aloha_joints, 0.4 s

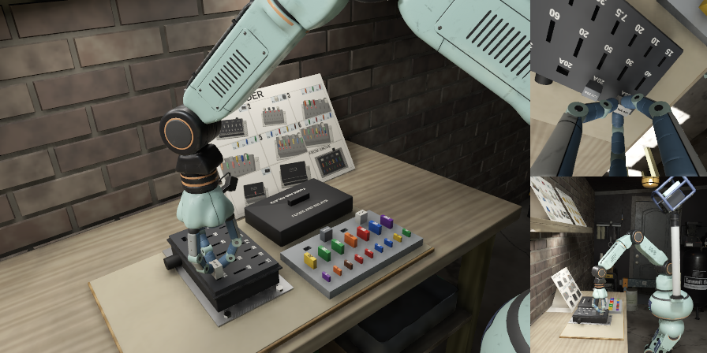R joints -39 42 89 -2 47 -145, 412 359 93, -6 0 -100, -99 -9 6, 8, tips 0 -9 144, 12 6 145, -12 6 145. Torso joints 306. Base. Camera -175 546 555, 80 -41 -44, -48 -87 -6
[-0.687, 0.742, 1.545, -0.032, 0.823, -2.522, 0.06, 0.000, -0.009, 0.144, 0.012, 0.006, 0.145, -0.012, 0.006, 0.145, 0.306, 0.000, 0.000, 0.000]

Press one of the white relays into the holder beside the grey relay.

[-0.687, 0.769, 1.539, -0.034, 0.805, -2.520, 0.17, 0.000, 0.012, 0.130, -0.023, -0.011, 0.116, 0.022, -0.012, 0.116, 0.305, 0.000, 0.000, 0.000]
